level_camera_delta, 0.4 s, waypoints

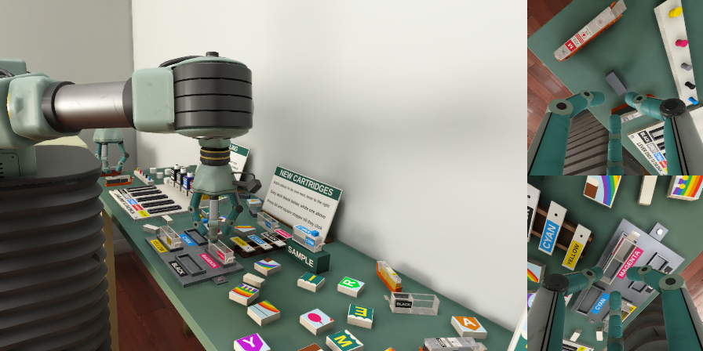R -86 326 741, 1 100 0, -82 1 -57, 36, tips 0 -26 146, 22 13 146, -22 13 147. L -507 342 1264, 5 100 -8, 83 0 56, 32, tips 0 24 146, 21 -12 146, -21 -12 146. Base. Camera 390, 1 26 97, 100 -5 0

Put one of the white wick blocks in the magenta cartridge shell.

R530500460498481500494t500502499i497498499m504498498 L500500500500500500501t500500500i500500500m500500500 B499500500
